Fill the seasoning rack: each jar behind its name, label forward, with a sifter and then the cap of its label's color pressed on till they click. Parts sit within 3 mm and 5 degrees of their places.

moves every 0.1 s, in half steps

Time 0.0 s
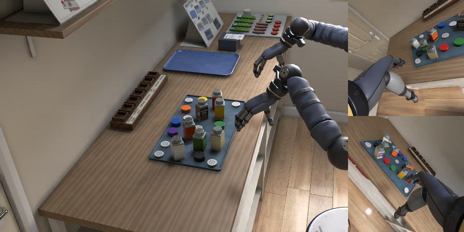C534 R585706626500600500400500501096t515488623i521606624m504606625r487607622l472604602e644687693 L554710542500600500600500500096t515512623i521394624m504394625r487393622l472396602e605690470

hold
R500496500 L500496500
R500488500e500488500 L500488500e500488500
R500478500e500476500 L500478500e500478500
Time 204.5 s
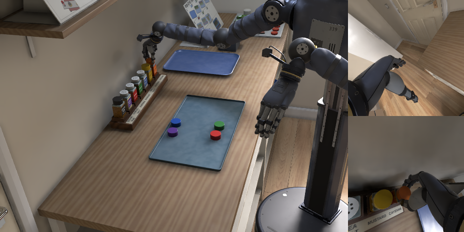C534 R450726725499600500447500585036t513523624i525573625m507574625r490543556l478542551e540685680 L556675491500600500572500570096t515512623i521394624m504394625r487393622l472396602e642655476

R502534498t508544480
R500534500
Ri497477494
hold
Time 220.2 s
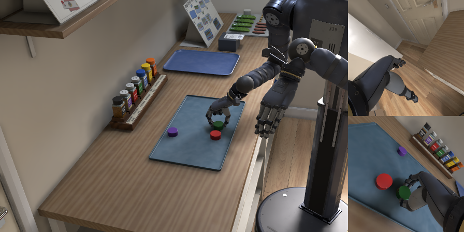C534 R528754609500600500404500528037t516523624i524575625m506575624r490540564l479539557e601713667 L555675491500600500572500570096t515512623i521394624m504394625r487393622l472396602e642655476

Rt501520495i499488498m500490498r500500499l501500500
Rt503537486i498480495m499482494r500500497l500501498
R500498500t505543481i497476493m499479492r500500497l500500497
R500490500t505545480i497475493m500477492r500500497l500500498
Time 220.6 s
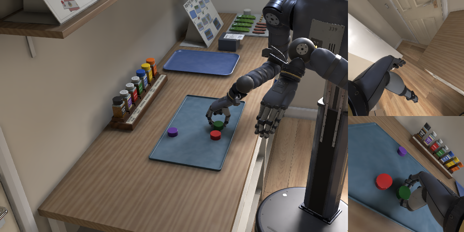C534 R528754609500600500404500528036t515523624i524575625m505575625r490540562l479539556e601713667 L555675491500600500572500570096t515512623i521394624m504394625r487393622l472396602e642655476

R500480500i497474493r500500497l500501498
R500470500m500477492l501501498e490500502
R500462500r500501497l501501498e486502503
R502462500r500501497l500501498
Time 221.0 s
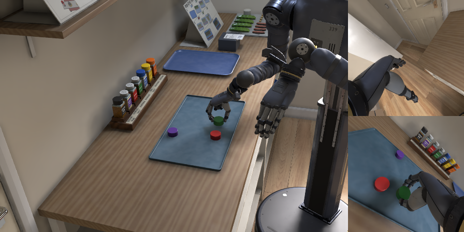C534 R528747610500600500404500528036t515523624i524574625m505574625r490541559l479541553e600714668 L555675491500600500572500570096t515512623i521394624m504394625r487393622l472396602e642655476

R500468500
R500482500
Rt506545479r499501499l500501499
hold
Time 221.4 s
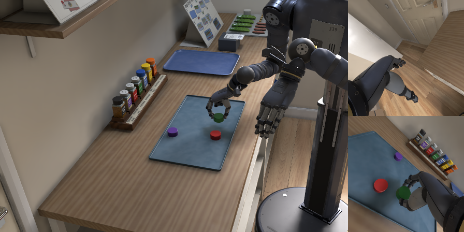C534 R528744609500600500404500528036t515523624i524574626m505574625r490542557l478542552e599714667 L555675491500600500572500570096t515512623i521394624m504394625r487393622l472396602e642655476

hold
Ri497475492r500501499l500500499
R498498502
R486494511
R470490522
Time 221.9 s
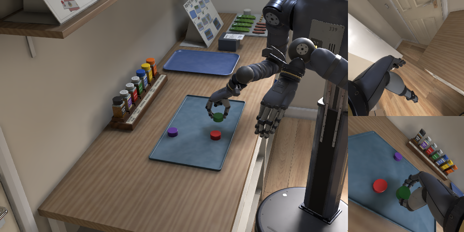C534 R527743610500600500404500528036t515523624i524574625m505574625r490543556l478542551e598714667 L555675491500600500572500570096t515512623i521394624m504394625r487393622l472396602e642655476

R451484534500506500500
R437478544500514500500
R425474553500518500500e451502497
R417470558500520500500e441500499
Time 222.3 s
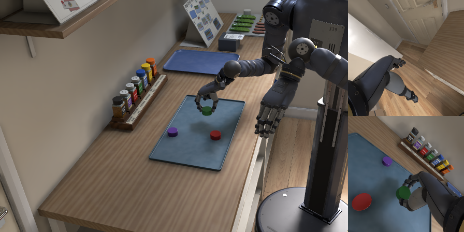C534 R514739620500600500407500536036t515523624i524574625m505574625r490543556l478542551e590714668 L555675491500600500572500570096t515512623i521394624m504394625r487393622l472396602e642655476

R414468561500522500500e438498495
R414468561500522500500e435496492
R412468561502522502500e433494492
R412468561502522502500e431490493
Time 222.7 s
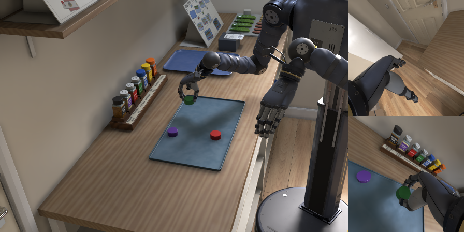C534 R498733631501600499413501549036t515523624i524574625m505574625r490543556l478542551e576714667 L555675491500600500572500570096t515512623i521394624m504394625r487393622l472396602e642655476

R414468561500522500500e429486493
R414468563500524500500e429480493
R414468561500522502500e430476495
R412468561502522502500e428472495
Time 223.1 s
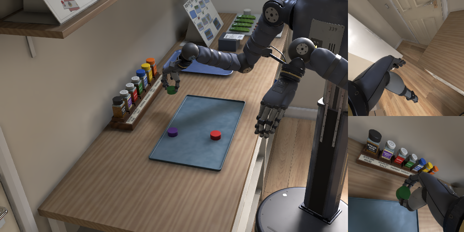C534 R476725646501600499424501565036t515523624i524574625m505574625r490543556l478542551e561709665 L555675491500600500572500570096t515512623i521394624m504394625r487393622l472396602e642655476

R414470563502522502500e428466493
R414468561500522502500e428460493
R412470561500522502500
R412474561500522502500
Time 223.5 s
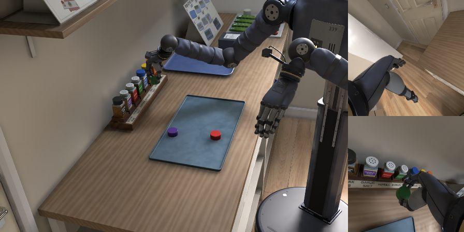C534 R457719660501600499436501577036t515523624i524574625m505574625r490543556l478542551e544701663 L555675491500600500572500570096t515512623i521394624m504394625r487393622l472396602e642655476

R415484559500518502500
R421494556502512502500
R434502547502506502500
R448506538
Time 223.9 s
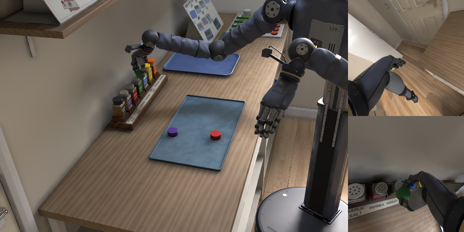C534 R440717672501600499444501583036t515523624i524574625m505574625r490543556l478542551e531690661 L555675491500600500572500570096t515512623i521394624m504394625r487393622l472396602e642655476

R464508525
R476506515
R489502506
hold
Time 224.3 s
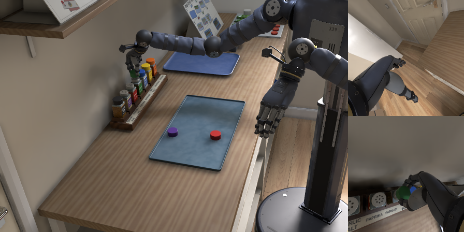C534 R434718676500600500444500583036t515523624i524574625m505574625r490543556l478542551e528686660 L555675491500600500572500570096t515512623i521394624m504394625r487393622l472396602e642655476

hold
hold
hold
R500508500
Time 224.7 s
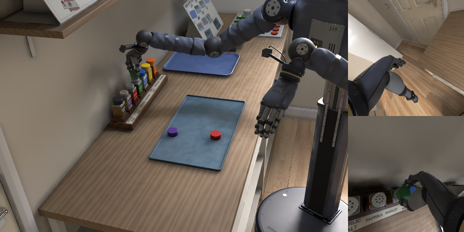C534 R434718676500600500444500583036t515523624i524574625m505574625r490543556l478542551e528686660 L555675491500600500572500570096t515512623i521394624m504394625r487393622l472396602e642655476

R500516500
R500518500
R500516500
R500520500
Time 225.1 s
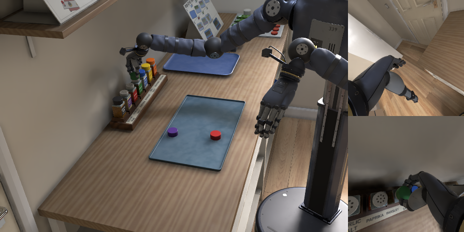C534 R434722676500600500444500583036t515523624i524574625m505574625r490543556l478542551e528687660 L555675491500600500572500570096t515512623i521394624m504394625r487393622l472396602e642655476

R502526500
R502530500
R500532500
R500528500
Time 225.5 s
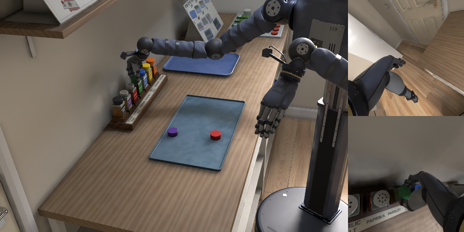C534 R434726676499600500444499583036t515523624i524573625m505574625r490543556l478542551e529688659 L556675491500600500572500570096t515512623i521394624m504394625r487393622l472396602e642655476

R500534500
hold
hold
R500532500
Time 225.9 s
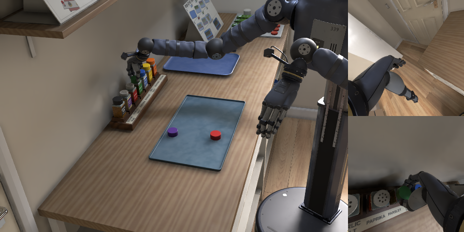C534 R434727677498600500444499583036t515523624i524573625m505574624r490543556l478542551e529688659 L556675491500600500572500570096t515512623i521394624m504394625r487393622l472396602e642655476

hold
R500530498t503535487i498482496m500483495
R500516498t501513497i499494499m500494499
R500502500t500499500i500501500m500501500
R500500500t500498500i500502500m500502500
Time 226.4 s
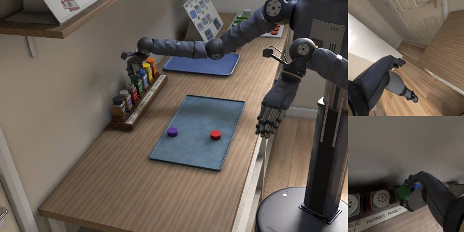C534 R434726677499600500444499583038t515521624i524575625m505575625r490543556l478542551e529688659 L556675491500600500572500570096t515512623i521394624m504394625r487393622l472396602e642655476

R500498500t500497500i500503500m500503500
Rt500497500i500504500m500504500
R502494498t500490500i500508500m500508500r500500503l501498504
R502480498t500492500i499504500m501506500r500499504l500499503
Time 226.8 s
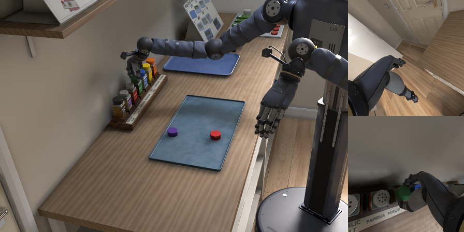C534 R434726676500600500444500583048t515516624i524579625m505580625r490543556l478541551e529688659 L555675491500600500572500570096t515512623i521394624m504394625r487393622l472396602e642655476

R501466496t500495500m501502500r500498507l501498506
R511464473500494500500r500499504e506502509
R524468445500488500500i500501500m500499500r500501504l500500503
R536474422500484500500i500501500r500500502l500500502
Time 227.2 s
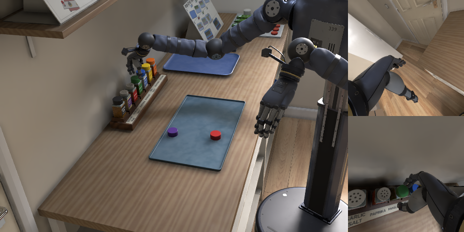C534 R437719670499600500440500580056t515511624i524582625m506582625r490541563l479540557e530689660 L555675491500600500572500570096t515512623i521394624m504394625r487393622l472396602e642655476

R542482411500480498500r500500502l500500502
R548492408500480498500l501499502
R552500407500480498500r500499501
R554512410500480498500r500499501
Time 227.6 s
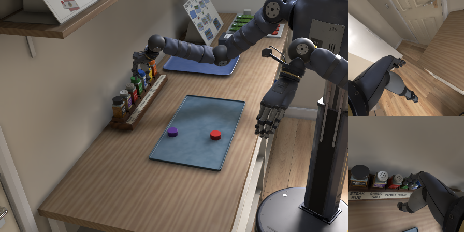C534 R447717651500600500429500570056t515511624i524582625m506582625r490541565l479539559e536697657 L555675491500600500572500570096t515512623i521394624m504394625r487393622l472396602e642655476

R559520414500480500500
R562526417498480500500e540534495
R564530421498480498500
R567532424500480498500
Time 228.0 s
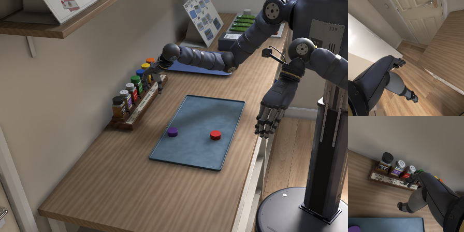C534 R458721635499600500420499560056t515511624i524582625m506582625r490540566l479539559e545705655 L555675491500600500572500570096t515512623i521394624m504394625r487393622l472396602e642655476

R569532426500480498500
R572530429500480498500
R577530435500480500500
R580530438500480500500e548522505
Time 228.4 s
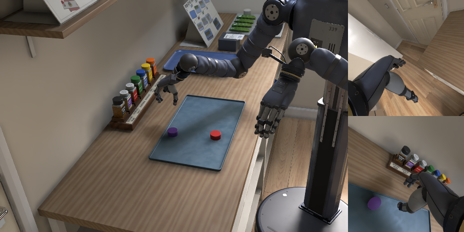C534 R476728617500600500411500546056t515511624i524582625m506582625r490540566l479539559e555711654 L555675491500600500572500570096t515512623i521394624m504394625r487393622l472396602e642655476

R582530440500480498500
R583530444500480498500
R586530447498480500500
R589530453498480500500
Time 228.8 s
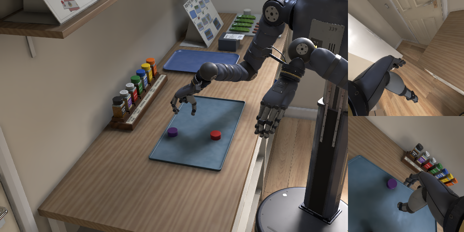C534 R492734606500600500406500534056t515511624i524582625m506582625r490540566l479539559e566715655 L555675491500600500572500570096t515512623i521394624m504394625r487393622l472396602e642655476

R589530455500480498500e549510513
R588530459500484498500e545508512
R581528466500490500500e546508506
R568522473e541506500
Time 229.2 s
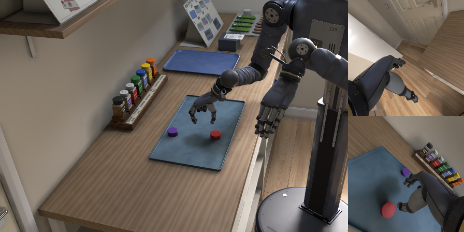C534 R513741596500600500402500521056t515511624i524582625m506582625r490540566l479539559e577717657 L555675491500600500572500570096t515512623i521394624m504394625r487393622l472396602e642655476

R555518479500498498500
R540514486
R527508491
R511502496
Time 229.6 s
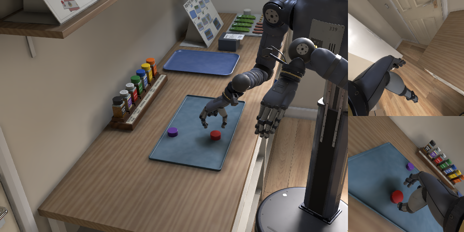C534 R522744592500600500402500520056t515511624i524582625m506582625r490540566l479539559e583718657 L555675491500600500572500570096t515512623i521394624m504394625r487393622l472396602e642655476

R504502499
hold
R500500500
R500502500
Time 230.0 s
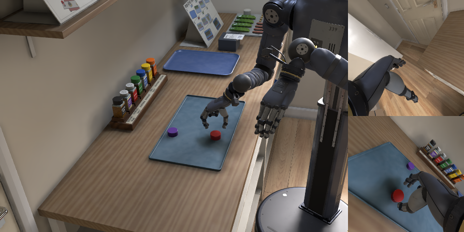C534 R523744592500600500402500520056t515511624i524582625m506582625r490540566l479539560e583718657 L555675491500600500572500570096t515512623i521394624m504394625r487393622l472396602e642655476

R500520500
R502538500
R502544500
R500536500t500503500i500497500m500497500
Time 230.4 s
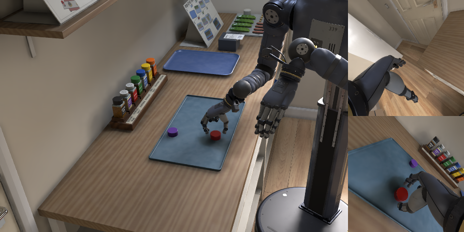C534 R523752592501600500402501520056t515511624i524582625m506582625r490540566l479539560e585718657 L555675491500600500572500570096t515512623i521394624m504394625r487393622l472396602e642655476

R500522500t500511500i500495500m500496500l500500499
R500512500t500503500i500497500m500498500l500500501
Rt501513498i500494499m500494499r500500499l500500499
Rt500496500i500501500m500501500r500500501l500500501
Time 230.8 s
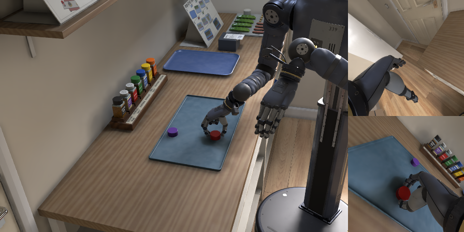C534 R523754592500600500402500520041t516521624i524577625m506577625r490540565l479539559e586718658 L555675491500600500572500570096t515512623i521394624m504394625r487393622l472396602e642655476

Rt500502500i500497500m500497500
Rt500505500i500497500m500497500l501500500
Rt502526494i499487498m500488497r500500497l501501498
Rt504540485i498480495m500481494l501500497
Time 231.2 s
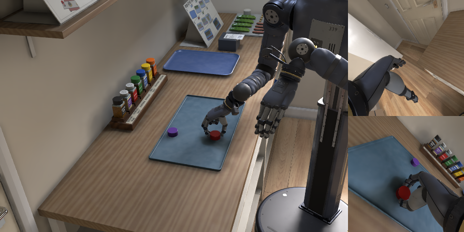C534 R523754592500600500402500520038t516523624i524575625m506576625r490540565l479539559e586718658 L555675491500600500572500570096t515512623i521394624m504394625r487393622l472396602e642655476

R500498500t504543482i498477494m500479493
R500490500t504542481i497475493m500477492r500500497l500500497
R500480500t504542481i497474493m499476492r500500497
R500470500t505542481i497475493l501500498
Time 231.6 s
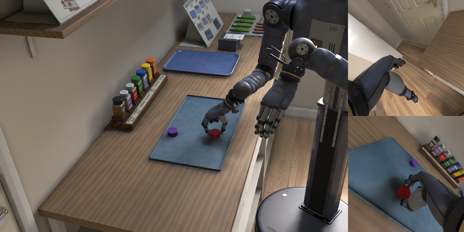C534 R523751592500600500402500520036t515523624i524574625m505575625r490540561l479539555e586718657 L555675491500600500572500570096t515512623i521394624m504394625r487393622l472396602e642655476

R500462500r500500497l501501498e486500499
R500462500
R500468500t505543480r500501497l500500498
R500482500l500500498
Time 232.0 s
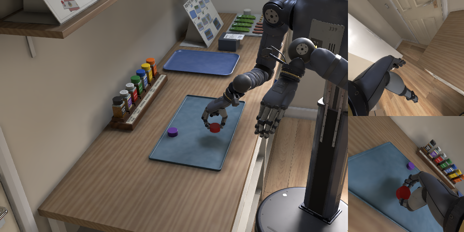C534 R523744592500600500402500520036t515523624i524574625m505574625r490540558l479540553e583718657 L555675491500600500572500570096t515512623i521394624m504394625r487393622l472396602e642655476

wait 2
Rr499501499l500501499
R498500502
R486494511
R470488522r500501499l500501499
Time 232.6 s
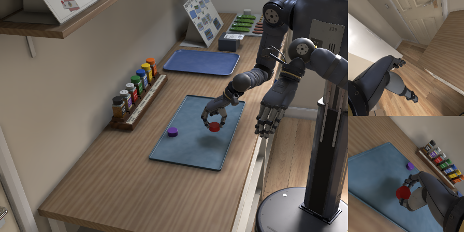C534 R523744592501600500402500520036t515523624i524574625m505574625r490542557l479541551e583718657 L555675491500600500572500570096t515512623i521394624m504394625r487393622l472396602e642655476

R451482534500506500500
R437478544500514500500
R427474555500518500500e463492507
R418472560500520502500e455490509
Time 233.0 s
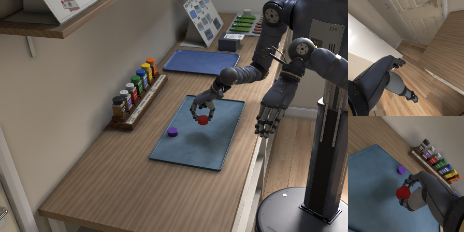C534 R509739602501600500404501528036t515523624i524574625m505574625r490542556l478542551e576717658 L555675491500600500572500570096t515512623i521394624m504394625r487393622l472396602e642655476

R412468563500522502500e452488503
R412468563500522500500e451488499
R414468563500520500500e449484497
R414470563500520500500e447482498
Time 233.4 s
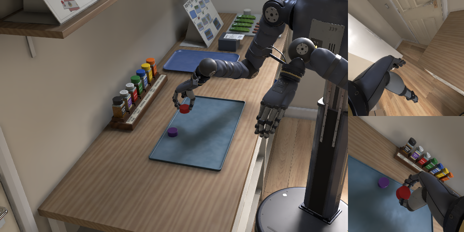C534 R490732616501600500410501543036t515523624i524574625m505574625r490542556l478542551e566714659 L555675491500600500572500570096t515512623i521394624m504394625r487393622l472396602e642655476

R414468563500522502500e442480497
R414468563502522502500e442478495
R414468563502522502500e440472493
R412468563500522500500e440468495
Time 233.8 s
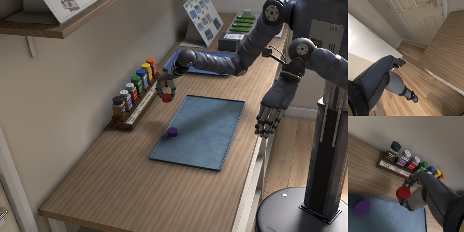C534 R471725630500600500418500557036t515523624i524574625m505574625r490542556l478542551e553709658 L555675491500600500572500570096t515512623i521394624m504394625r487393622l472396602e642655476

R414468563500520500500e438464493
R414470561500520502500e440460493
R412470561500522502500
R414474563500520502500
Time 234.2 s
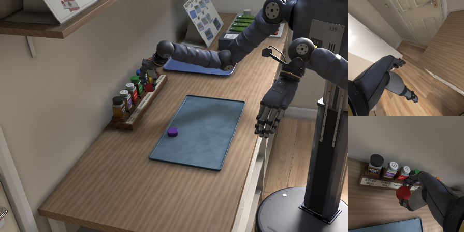C534 R452719644501600499428501570036t515523624i524574625m505574625r490542556l478542551e539700656 L555675491500600500572500570096t515512623i521394624m504394625r487393622l472396602e642655476

R416484561502516502500
R421494556502512502500
R434502547
R448506538500502502500
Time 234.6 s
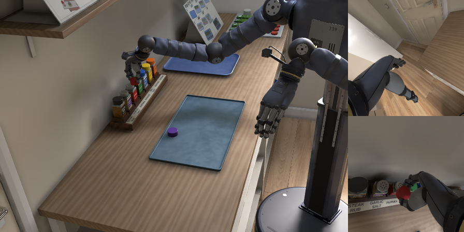C534 R436717655501600500435501576036t515523624i524574625m505574625r490542556l478542551e528689653 L555675491500600500572500570096t515512623i521394624m504394625r487393622l472396602e642655476

R464508525
R477506517
hold
R498500500
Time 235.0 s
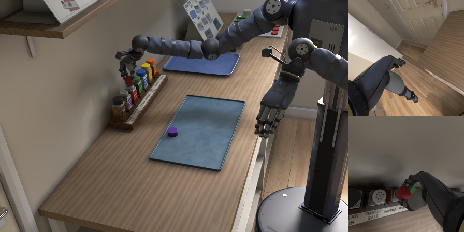C534 R429718660501600499435501576036t515523624i524574625m505574625r490542556l478542551e524685652 L555675491500600500572500570096t515512623i521394624m504394625r487393622l472396602e642655476

hold
hold
R500508500
R500516500
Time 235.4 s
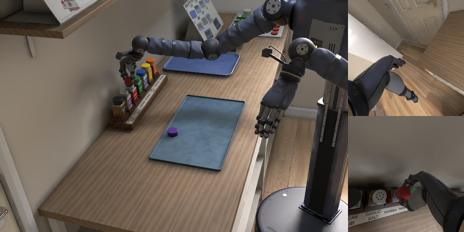C534 R429720660500600500435500576036t515523624i524574625m505574625r490542556l478542551e524685652 L555675491500600500572500570096t515512623i521394624m504394625r487393622l472396602e642655476

R500518500t506543480i496475492m501477491r500501500
R500516500
R500520500
R502526500
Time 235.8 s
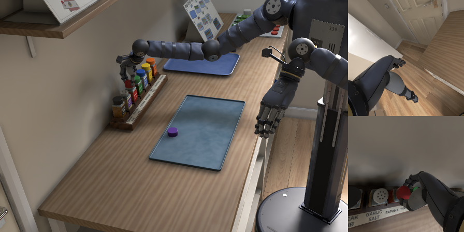C534 R429724660500600500435500576036t516523624i523574625m506574625r490543556l478542551e525686652 L555675491500600500572500570096t515512623i521394624m504394625r487393622l472396602e642655476

R502530500
R500532500
R500530500
R500534500
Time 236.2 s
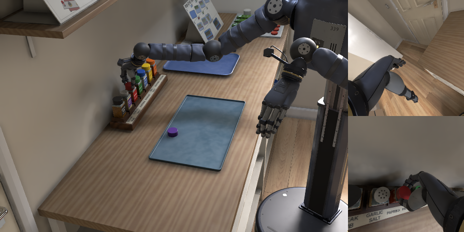C534 R429727660498600500435499576036t516523624i523574625m505574624r490543556l478542551e525687651 L557674491500600500572500570096t515512623i521394624m504394625r487393622l472396602e642655476

R500534500
Rt504544480i498477494m500479493
hold
hold
R500516500t503535487i499482496m500484495
